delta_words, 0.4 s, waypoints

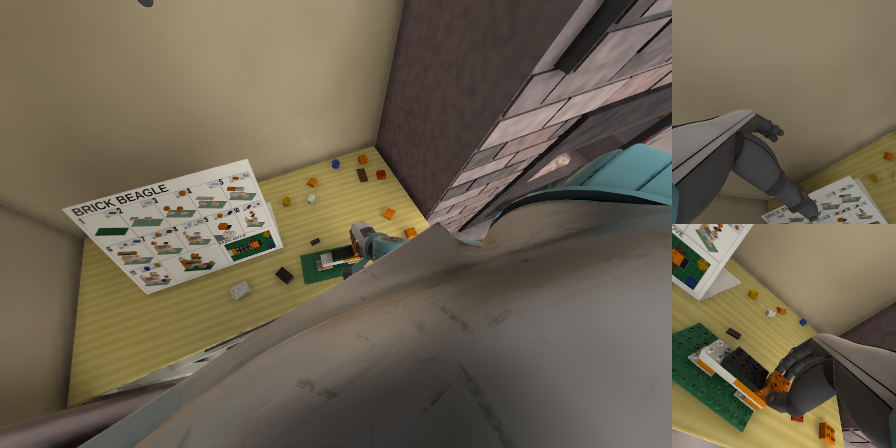R 66 602 243, 0 100 0, -23 0 97, 26, tips 16 25 124, 24 66 126, 6 66 125. L -235 94 375, 0 100 0, 53 0 -85, 96, tips 15 12 123, 21 -106 124, 4 -106 125. Base. Camera 1417, 0 88 47, 100 0 0

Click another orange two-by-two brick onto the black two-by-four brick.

R down 2 tipaway 0 close 15t501529490i498486496m499485494 L right 0 B500500500
